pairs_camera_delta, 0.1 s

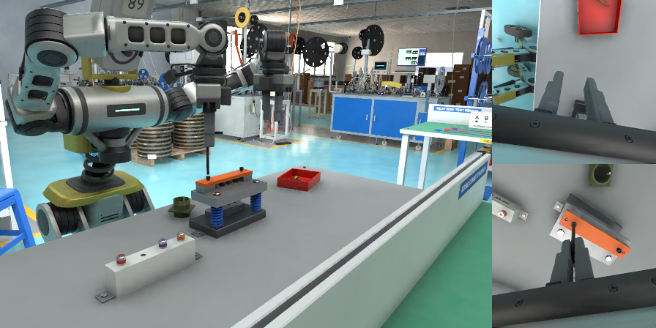R -78 -50 800, -2 97 23, -5 -23 97, 5. L 75 -139 1090, -2 97 24, 75 17 -64, 30. Base. Camera 1143, 2 -97 -24

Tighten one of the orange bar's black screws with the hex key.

R: position x=+0 y=-1 z=+2 rotation rx=+0.6 ry=-29.6 rz=-7.2 grip=-5 | L: position x=+0 y=+0 z=+0 | base forward=+0 left=+0 turn_left=+0.0
